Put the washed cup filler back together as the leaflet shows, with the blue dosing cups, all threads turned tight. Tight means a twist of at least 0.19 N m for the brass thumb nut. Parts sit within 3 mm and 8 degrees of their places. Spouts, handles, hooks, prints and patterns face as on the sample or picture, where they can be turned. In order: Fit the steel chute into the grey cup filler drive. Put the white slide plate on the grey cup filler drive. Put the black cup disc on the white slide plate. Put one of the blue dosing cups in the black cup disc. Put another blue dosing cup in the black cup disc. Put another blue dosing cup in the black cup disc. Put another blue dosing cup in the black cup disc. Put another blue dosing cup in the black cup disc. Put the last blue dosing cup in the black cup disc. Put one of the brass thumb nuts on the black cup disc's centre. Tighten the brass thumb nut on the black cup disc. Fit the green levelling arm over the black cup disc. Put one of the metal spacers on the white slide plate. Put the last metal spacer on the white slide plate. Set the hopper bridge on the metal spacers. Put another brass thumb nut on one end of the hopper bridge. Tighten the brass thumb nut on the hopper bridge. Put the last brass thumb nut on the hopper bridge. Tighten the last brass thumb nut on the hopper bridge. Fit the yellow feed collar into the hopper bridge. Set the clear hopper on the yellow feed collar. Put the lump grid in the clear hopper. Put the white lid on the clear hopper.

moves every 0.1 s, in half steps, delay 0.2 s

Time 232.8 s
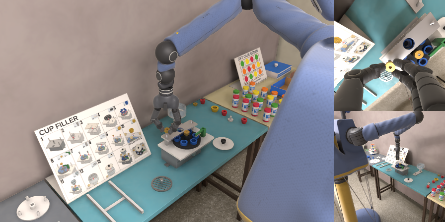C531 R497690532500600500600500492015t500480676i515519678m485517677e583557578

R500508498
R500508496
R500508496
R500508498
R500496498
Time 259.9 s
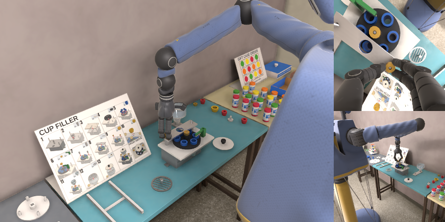C531 R497697533500600501465500406012t500481676i515515677m485516678e586574582

R501498494500594500500
R499498494500594500500i500481492m500476490
R499498494500586498500e500520502
R499498494500562498500
R499498494500542500500t500523489i500483493m500481492
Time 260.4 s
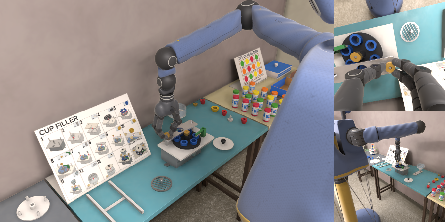C531 R498696532499600500405499468012t500481676i515515677m485516678e587580583

R499498494500532500500t500521491i500486494m500483493
R500498496500530500500t500524489i500483493m500481492
R500498496500532500500t500526487i500481492m500479491
R499498494500532500500t500527487
R500498496500542500500e504506502
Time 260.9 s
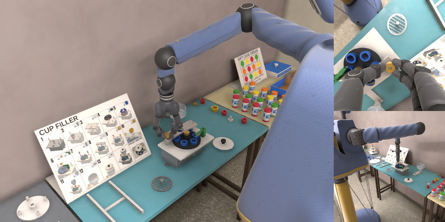C531 R497696532500600500400500506012t500481676i515515677m485516678e587582583

R500498496500568500500
R499498494500578500500
R500498496500550500500
R500498496500516500500
hold
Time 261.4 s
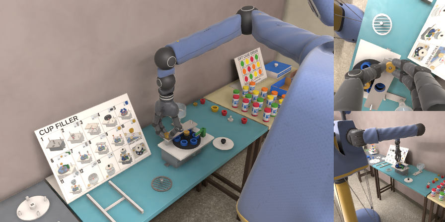C531 R497696532500600500417500556012t500481676i515515677m485516678e588585583

hold
R500496496t500519492i500486495m500485494e498492498
Rt500506498i500496499m500495499e498484498
Rt500499500i500501500m500501500
Rt500498500i500502500m500502500
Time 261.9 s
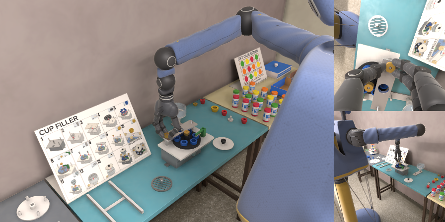C531 R497696532500600500418500558013t500481676i515516678m485517678e587583583

Rt500497500i500503500m500503500
Rt500496500i500505500m500505500
R500496498t500493500i500510500m500508500
Rt500495500i500509500m500509500
Ri500505500m500505500
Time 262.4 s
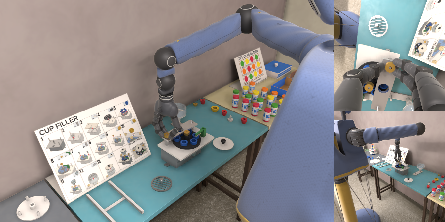C531 R497696532500600500418500558022t500476676i515520678m485521678e587583583

Ri500501500m500501500
hold
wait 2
R502498500e500490498
R502498500500494500500e498472496
R502496500500466500500e495462494
